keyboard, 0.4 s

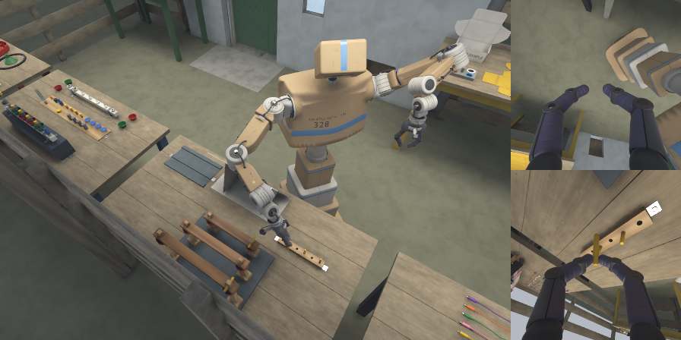R 104 1209 534, 39 90 -21, -10 26 96, 5, tips 0 -11 146, 0 10 146. L 648 996 903, 5 100 -1, -96 5 26, 20, tips 0 19 146, 0 -18 147. Base. Camera 2200, -3 79 61, 100 4 0

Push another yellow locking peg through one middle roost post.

R> a30 r26 s10 k10 q4 j10 x5
